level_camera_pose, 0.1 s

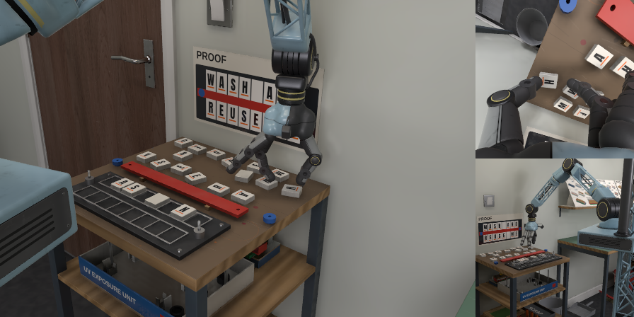R 123 468 998, 0 100 -1, -97 0 23, 47, tips 0 -36 176, 30 125 157, 0 34 178, -30 124 157. Base. Camera 524, 1 40 92, 100 -2 0
R531617499500600499403500523047t500500500i500500500m500500500r500500500 B500500500

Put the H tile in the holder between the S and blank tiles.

R534619501501600500405501530047t500499500
